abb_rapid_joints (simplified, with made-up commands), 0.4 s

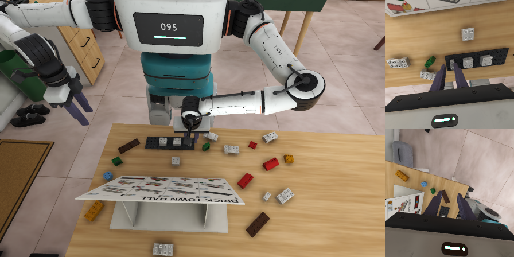R joints 101 77 -94 133 -83 93 -43, 319 -298 217, 0 0 -100, -99 -17 0, 48. L joints 84 28 -110 118 83 -72 95, 292 80 54, -15 -1 -99, 7 -100 0, 25. Torso joints 358. Base. Camera 697 110 741, -56 -4 -83, -8 100 1
T_ROB_R: MoveAbsJ [101.2,76.8,-94.4,133.4,-83.4,92.8,-43.2], v10, fine, tool0;
T_ROB_R: g_MoveTo 48.2;
T_ROB_L: MoveAbsJ [83.7,27.7,-110.0,118.0,82.8,-71.6,95.2], v10, fine, tool0;
T_ROB_L: g_MoveTo 25.4;
Set_torso [357.8];
Set_base [0.0,0.0,0.0];

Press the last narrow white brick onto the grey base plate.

T_ROB_R: MoveAbsJ [101.4,76.7,-94.3,133.3,-83.2,93.0,-43.2], v10, fine, tool0;
T_ROB_L: MoveAbsJ [89.7,40.5,-108.9,119.5,87.6,-73.3,92.5], v300, fine, tool0;
Set_torso [356.2];
